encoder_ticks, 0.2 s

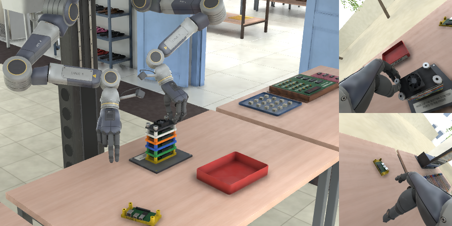R joints 67 55 -114 106 12 -84 98, 437 -274 947, 0 0 -100, 74 -68 0, 96, tips 15 -12 123, 24 105 124, 6 106 125, -10 40 66, -22 39 60. L joints 13 84 -131 109 31 -72 127, 402 48 961, 0 -1 -100, -100 -7 0, 9, tips 14 -33 124, 23 -57 125, 6 -57 125, -10 -43 56, -22 -42 51. Torso joints 736. Base. Camera 1619 -1250 1686, -64 67 -37, 72 69 1
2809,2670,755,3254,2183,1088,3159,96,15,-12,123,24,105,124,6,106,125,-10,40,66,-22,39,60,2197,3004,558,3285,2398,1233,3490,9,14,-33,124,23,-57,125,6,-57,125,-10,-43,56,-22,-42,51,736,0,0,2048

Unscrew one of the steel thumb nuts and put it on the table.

2809,2671,757,3257,2185,1085,3158,96,15,-12,123,24,105,124,5,106,125,-10,40,67,-21,39,60,2130,2925,671,3198,2538,1013,3642,0,16,-45,121,22,-52,123,6,-52,123,-10,-44,55,-21,-42,51,734,0,0,2048
